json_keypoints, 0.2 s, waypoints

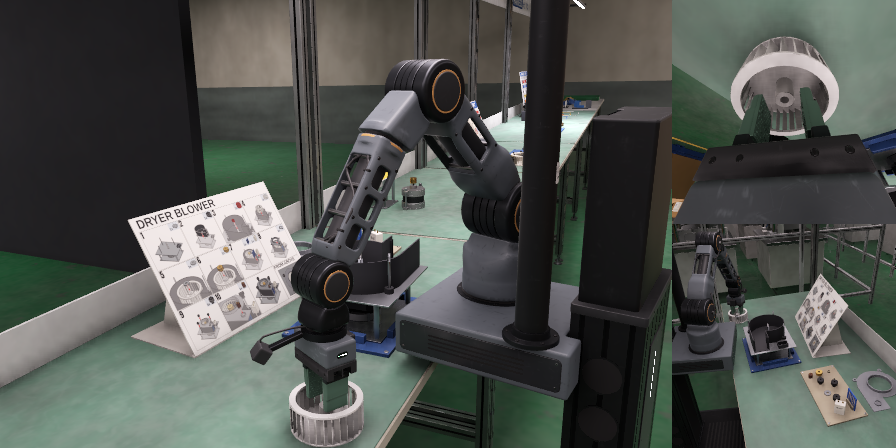R 171 418 55, 0 1 -100, 94 -34 0, 39. Base. Camera -334 1054 550, 58 -77 -26, -81 -59 -3
{"arm": {"points": [171.3, 416.9, 175.0, 143.7, 427.5, 55.0, 198.9, 407.7, 54.9]}, "base": [0.0, 0.0, 0.000]}

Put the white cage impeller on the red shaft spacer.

{"arm": {"points": [171.3, 417.4, 144.1, 143.8, 428.1, 24.2, 199.0, 408.2, 24.1]}}
